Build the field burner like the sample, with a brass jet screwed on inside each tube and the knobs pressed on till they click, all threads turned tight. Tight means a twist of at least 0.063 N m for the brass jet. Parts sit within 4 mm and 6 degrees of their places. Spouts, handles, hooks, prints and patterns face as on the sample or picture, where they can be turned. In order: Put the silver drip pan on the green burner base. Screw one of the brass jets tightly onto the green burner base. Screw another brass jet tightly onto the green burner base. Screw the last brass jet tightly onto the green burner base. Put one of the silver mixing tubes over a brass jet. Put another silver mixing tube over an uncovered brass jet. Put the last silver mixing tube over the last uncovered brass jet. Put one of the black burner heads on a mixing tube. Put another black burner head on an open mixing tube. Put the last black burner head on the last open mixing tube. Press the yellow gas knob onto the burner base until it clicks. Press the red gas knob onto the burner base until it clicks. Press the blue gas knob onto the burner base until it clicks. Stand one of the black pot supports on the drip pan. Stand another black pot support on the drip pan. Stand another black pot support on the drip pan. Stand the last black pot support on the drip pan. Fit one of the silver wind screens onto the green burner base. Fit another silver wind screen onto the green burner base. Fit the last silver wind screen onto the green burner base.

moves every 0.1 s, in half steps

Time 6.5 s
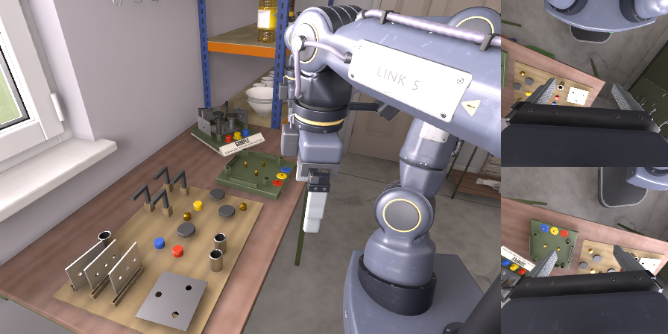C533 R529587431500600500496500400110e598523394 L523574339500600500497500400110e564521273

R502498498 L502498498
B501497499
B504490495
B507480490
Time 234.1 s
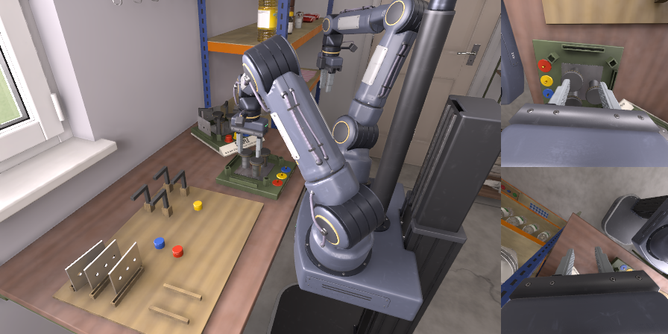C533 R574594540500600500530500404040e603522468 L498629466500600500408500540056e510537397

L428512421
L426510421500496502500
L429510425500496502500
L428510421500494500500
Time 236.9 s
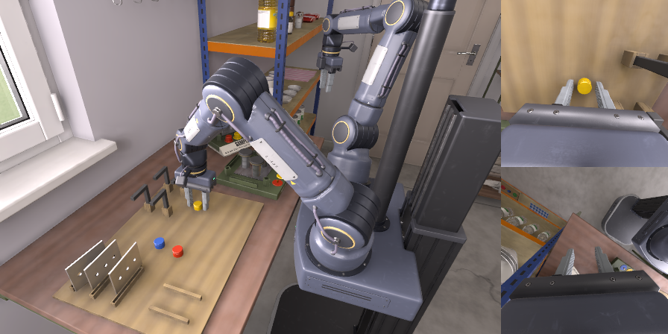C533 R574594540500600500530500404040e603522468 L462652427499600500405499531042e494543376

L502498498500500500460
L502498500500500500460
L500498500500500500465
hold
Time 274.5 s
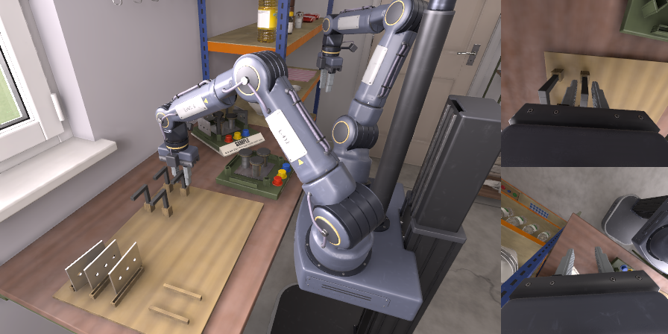C533 R574595540500600500530500404040e603522468 L448641443502600504595500468027e506544403

hold
L500500498
L500500498500500500473
hold
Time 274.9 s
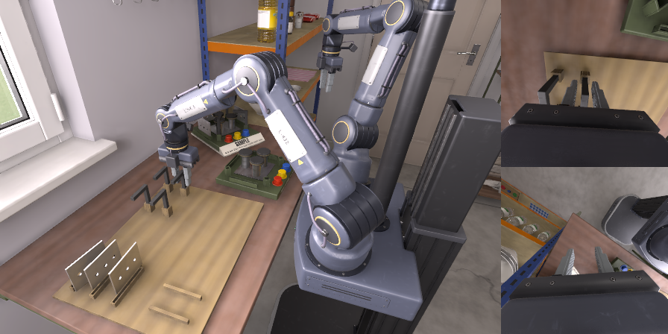C533 R574594540500600500530500404040e603522468 L448641443502600504595500468027e505544404

hold
L502498498
hold
hold
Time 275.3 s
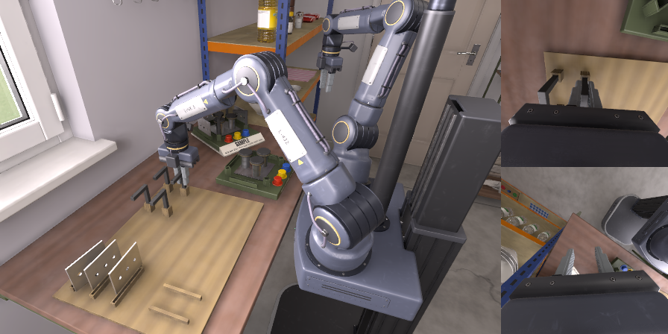C533 R574595540500600500530500404040e603522468 L448641443502600504595500468011e505544404

L502490498
L502474498
L500456496
L500444496
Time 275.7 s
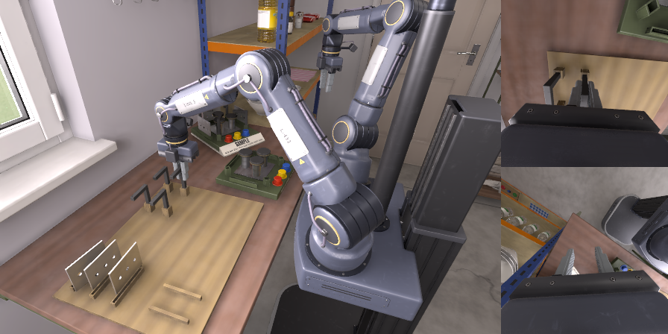C533 R574595540500600500530500404040e603522468 L448635443502600504595500468011e507542402

L506436500500504500500
L518432505500512502500
L541442516500520502500
L565462531500522500500
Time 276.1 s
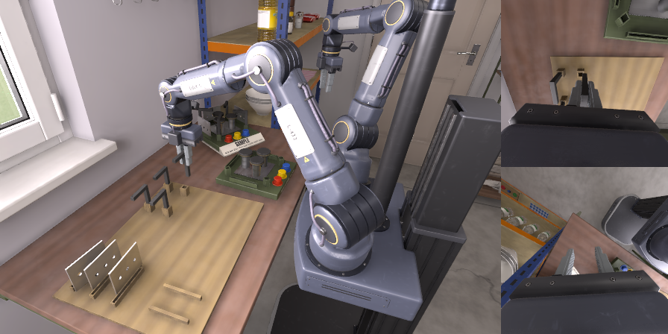C533 R574594540500600500530500404040e603522468 L454622445501600504591501459011e512537399

L584478542498524500500
L592486546498524500500
L596486546500524500500
L598486546500524500500
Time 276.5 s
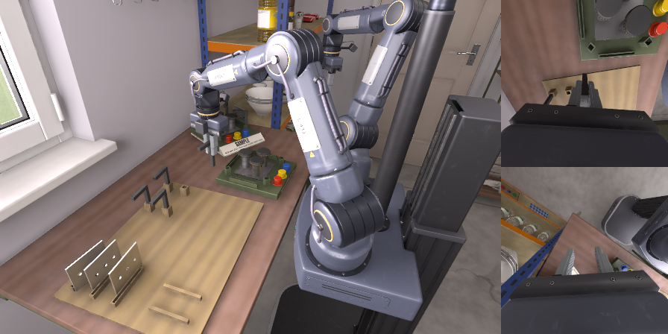C533 R574595540500600500530500404040e603522468 L473619456501600503582501443011e521533400

L596486546498524502500
L594484548498524502500
L596484548500524500500
L596486546500524500500
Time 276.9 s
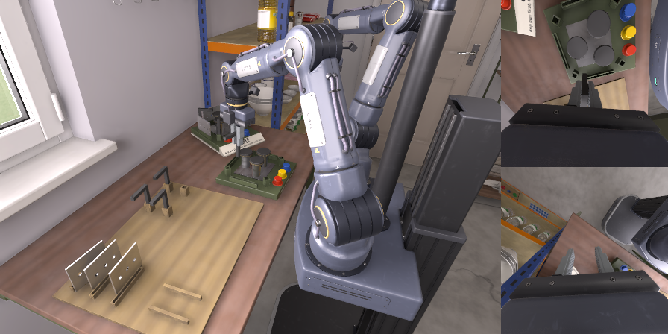C533 R574595540500600500530500404040e603522468 L493617467501600502571501430011e530530403

L596486544500524500500
L596484546500524500500
L594484548500524500500
L594486546498524500500
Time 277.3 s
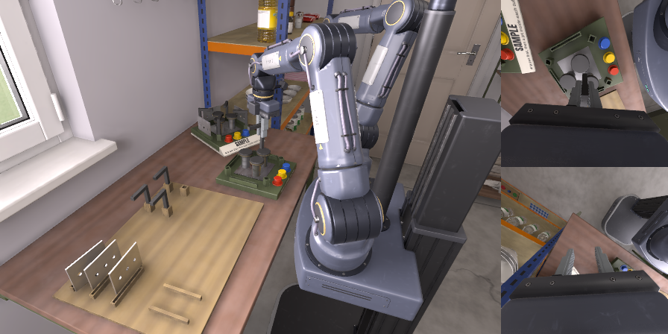C533 R574595540500600500530500404040e603522468 L513614477501600501557500418011e538530406

L590496542498524500500
L578512537500524500500
L557532527500524500500
L535554516500522500500
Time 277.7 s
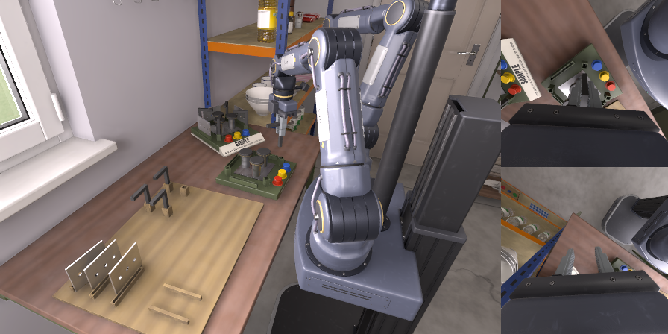C533 R574594540500600500530500404040e603522468 L528618485501600500542500409011e544533412

L514554505500514502500
L504536500
L502516498500502500500
L500508496
